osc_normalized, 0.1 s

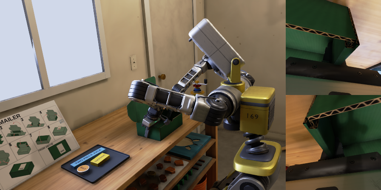R 476 -140 30, 38 -1 -92, 2 100 0, 10. L 474 99 21, 37 -1 -93, 2 100 0, 9. Base. Camera -277 1074 622, 59 -76 -29, -80 -59 -10

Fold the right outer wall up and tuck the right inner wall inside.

[0.000, 0.003, -0.032, 0.000, 0.000, 0.000, 0.83, 0.000, 0.000, 0.000, 0.000, 0.000, 0.000, 0.88, 0.000, 0.000, 0.000]
